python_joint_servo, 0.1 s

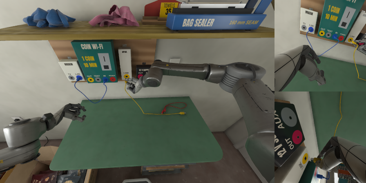R joints 77 48 -75 100 -112 37 28, 672 36 276, 64 76 -6, -6 -2 -100, 2, tips 16 36 134, 18 58 136, 7 49 67, -11 47 60. L joints -7 84 -30 141 2 -31 129, 475 271 211, 25 -70 -67, -94 -33 0, 14, tips 16 -29 122, 18 -73 123, 7 -47 80, -11 -43 71. Torso joints 785. Base. Head -3 42. Camera 139 -3 670, 74 -4 -67, -5 -100 0
right.servo_j([1.346, 0.846, -1.308, 1.740, -1.958, 0.639, 0.488])
right.gripper.move(0.002)
right.move_thumb(0.016, 0.036, 0.134)
right.move_index(0.018, 0.058, 0.136)
right.move_middle(0.007, 0.049, 0.067)
right.move_ring(-0.011, 0.047, 0.060)
left.servo_j([-0.114, 1.471, -0.516, 2.459, 0.037, -0.537, 2.259])
left.gripper.move(0.014)
left.move_thumb(0.016, -0.029, 0.122)
left.move_index(0.018, -0.073, 0.123)
left.move_middle(0.007, -0.047, 0.080)
left.move_ring(-0.011, -0.043, 0.071)
torso.move(0.785)
base.move(0.000, 0.000, 0.000)
head.move(-0.054, 0.734)

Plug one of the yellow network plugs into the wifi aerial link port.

right.servo_j([1.346, 0.843, -1.316, 1.730, -1.959, 0.631, 0.488])
right.gripper.move(0.000)
right.move_thumb(0.018, 0.054, 0.128)
right.move_index(0.021, 0.040, 0.128)
right.move_ring(-0.011, 0.047, 0.059)
left.servo_j([-0.113, 1.470, -0.521, 2.451, 0.039, -0.523, 2.254])
left.gripper.move(0.015)
torso.move(0.786)
